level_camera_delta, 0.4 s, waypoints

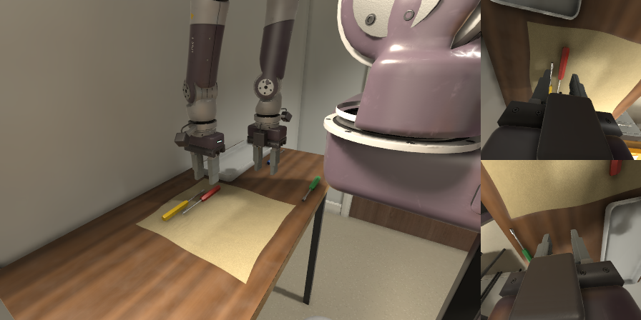R 69 285 600, 0 100 -1, -83 0 55, 40. L -95 287 553, -1 100 1, 84 2 -54, 40. Base. Camera 351, -1 40 92, 100 1 0

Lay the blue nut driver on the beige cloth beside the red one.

R658493525500497499500 L613496624503496500500 B500500500
